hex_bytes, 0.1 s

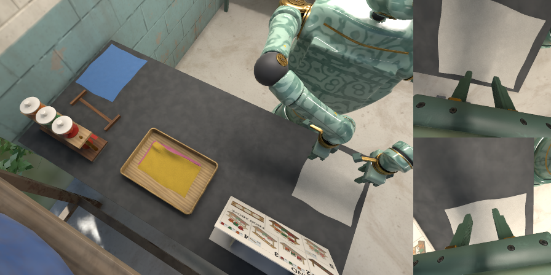R 393 881 308, 0 100 0, 50 0 87, 39. L 549 880 216, -1 100 -1, 49 1 87, 39. Base. Camera 1035, -2 92 39, 100 2 0

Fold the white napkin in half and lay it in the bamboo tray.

800800800800800800A59800800800800800800A58800895800
